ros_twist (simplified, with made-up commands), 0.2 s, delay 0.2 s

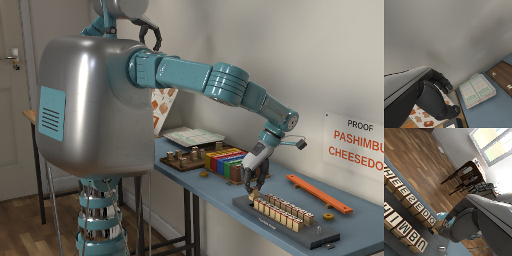R 249 -478 72, 11 16 -98, -98 17 -8, 5, tips 16 33 124, 16 60 125, 7 45 63. L 412 250 429, 0 0 -100, -100 0 0, 39, tips 15 -19 124, 24 -74 125, 6 -74 125. Base. Camera -729 -1403 589, 61 75 -24, 77 -64 -3

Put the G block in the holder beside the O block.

right_twist: {linear: {x: -0.003, y: -0.004, z: -0.024}, angular: {x: 0.00, y: 0.00, z: 0.00}}
right_gripper: {position: 0.000}
right_thumb: {thumb_x: 0.000, thumb_y: 0.000, thumb_z: 0.000}
right_index: {index_x: 0.000, index_y: 0.000, index_z: 0.000}
right_middle: {middle_x: 0.000, middle_y: 0.000, middle_z: 0.000}
left_twist: {linear: {x: 0.000, y: 0.000, z: 0.000}, angular: {x: 0.00, y: 0.00, z: 0.00}}
left_gripper: {position: 0.039}
left_thumb: {thumb_x: 0.000, thumb_y: 0.000, thumb_z: 0.000}
left_index: {index_x: 0.000, index_y: 0.000, index_z: 0.000}
left_middle: {middle_x: 0.000, middle_y: 0.000, middle_z: 0.000}
cmd_vel: {linear: {x: 0.000, y: 0.000}, angular: {z: 0.00}}
